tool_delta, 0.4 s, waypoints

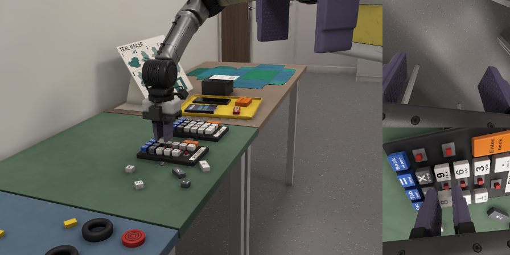R -90 385 1038, 0 100 0, 92 0 -39, 17. L 116 52 440, 0 100 0, -38 0 92, 94. Camera 1207, -1 33 94, 100 4 0

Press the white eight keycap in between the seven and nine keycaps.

R501500506500500500493 L500500500500500500500
